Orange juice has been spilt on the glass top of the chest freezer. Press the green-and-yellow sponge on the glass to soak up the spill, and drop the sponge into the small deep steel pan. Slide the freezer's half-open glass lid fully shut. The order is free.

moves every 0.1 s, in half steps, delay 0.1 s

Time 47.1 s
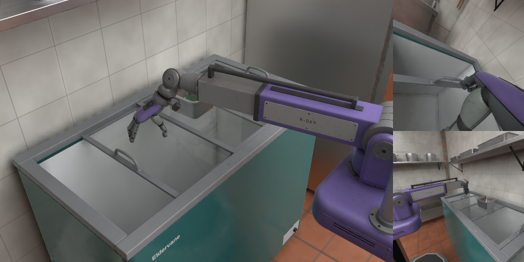C536 R450715536500600500403500477093t515490622i521603619m504605623r487606620l472602598e499664534

R502560499
R503536501
hold
hold
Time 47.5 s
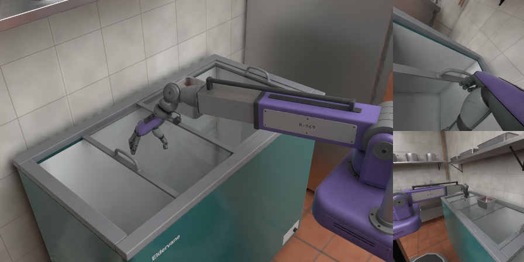C536 R450724536500600500403500477093t515490622i521603619m504605623r487606620l472602598e499671534

hold
hold
R489498487
R477498470
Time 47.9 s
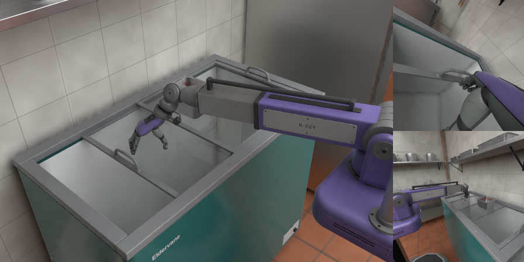C536 R450723536500600500403500477093t515490622i521603619m504605623r487606620l472602598e499671534

R466498459
R463496456
R451496445
R439498430i503507498
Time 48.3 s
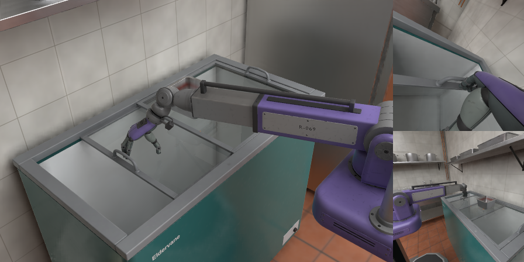C536 R442723527500600500402500478093t515490622i519597621m504604623r487606620l472602598e491671526

R433498424i503509497
R432498422i503509497
R432498422i504509497
R432498420i503510497
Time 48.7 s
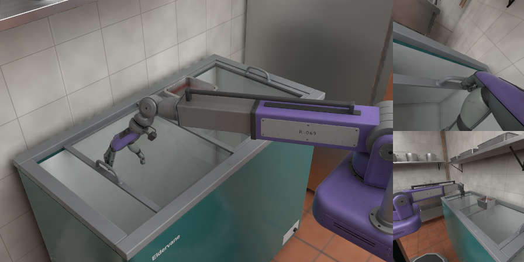C536 R430723514500600500402500478093t515490622i520599620m504604623r487606620l472602598e482671517

R435496423i503510496
R439496428
R450496441i503508497
R464496458i503508497
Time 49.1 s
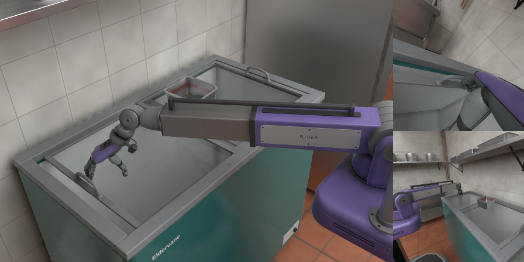C536 R418724500501600500403501478093t515490622i521603619m504604623r487606620l472602598e470671505

R478494474
R488494483
R491494486i501507497
R492494488
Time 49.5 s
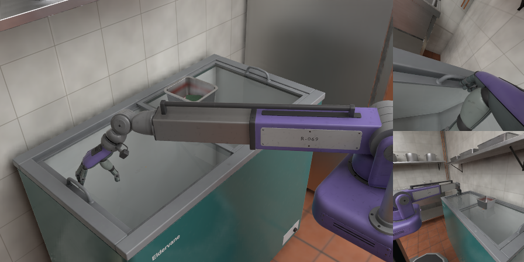C536 R413724495501600500403501478093t515490622i522604619m504604623r487606620l472602598e464672499

R495494491
Ri502508497
R499496496i502509496
hold
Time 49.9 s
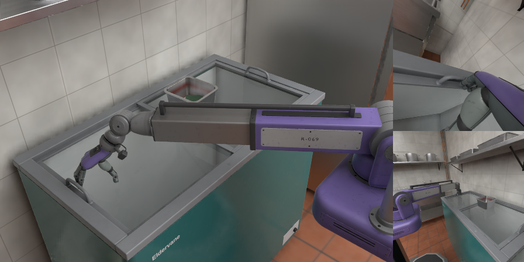C536 R413724494500600500402500478093t515490622i521601620m504604623r487606620l472602598e464672499

Ri503510496
R506490506i503511495
R519478519i503511495
R533456533
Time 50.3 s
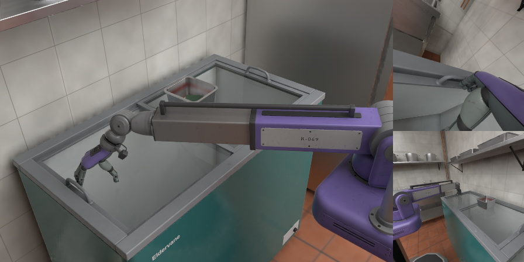C536 R413723495500600500403500478093t515490622i521605618m504604623r487606620l472602598e464671499

R543432544
R544412548i499496502
R544402548i498493504
R537406540i498493503
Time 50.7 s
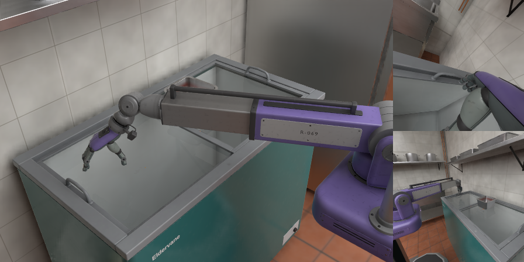C536 R422707504500600500403500477093t515490622i522608617m504605623r487606620l472602598e473657508

R528422531i499496502
R519448519
R510474509
hold
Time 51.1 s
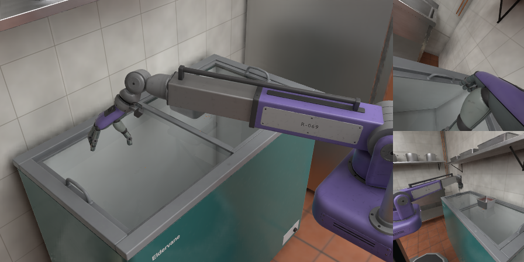C536 R426696508500600500403500477093t515490622i521604619m504605623r487606620l472602598e476648511

hold
hold
hold
hold
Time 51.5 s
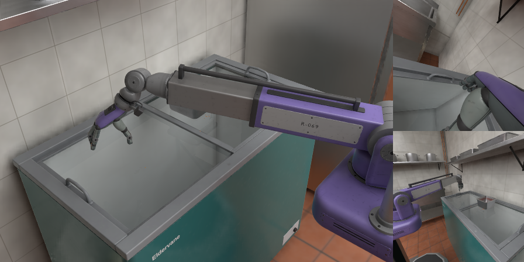C536 R426696508500600500403500477093t515490622i521604619m504605623r487606620l472602598e476648511

hold
hold
hold
hold
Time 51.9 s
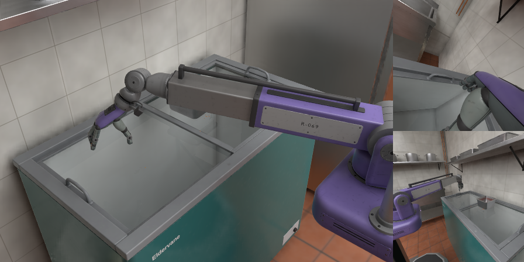C536 R426696508500600500403500477093t515490622i521604619m504605623r487606620l472602598e476648511

hold
hold
hold
hold
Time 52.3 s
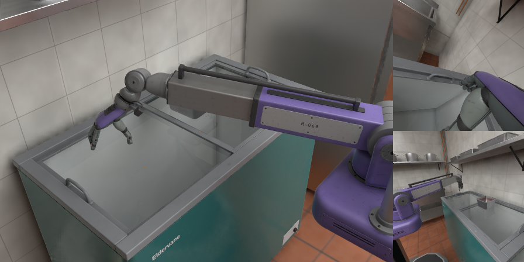C536 R426696508500600500403500477093t515490622i521604619m504605623r487606620l472602598e476648511

hold
hold
hold
hold
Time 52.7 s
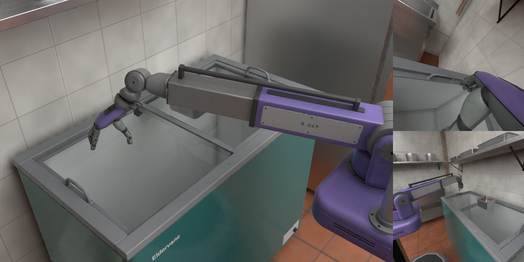C536 R426696508500600500403500477093t515490622i521604619m504605623r487606620l472602598e476648511

done
